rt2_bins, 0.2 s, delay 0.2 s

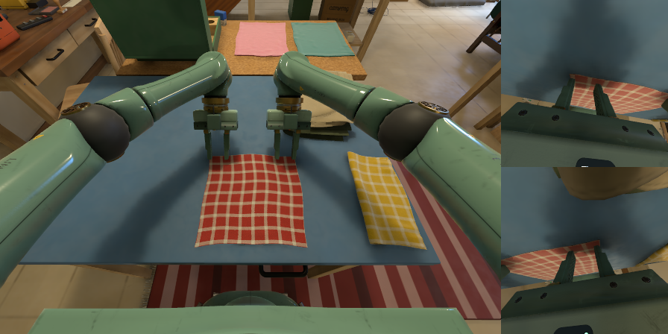R 504 -99 801, -59 1 -81, -1 -100 -1, 36. L 504 90 801, -58 1 -81, -2 -100 0, 36. Base. Head 0 57. Camera 168 0 1237, 56 0 -83, 0 -100 0

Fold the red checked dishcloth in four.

0 128 128 128 128 128 128 172 128 128 128 128 128 128 171 128 128 128 128 128
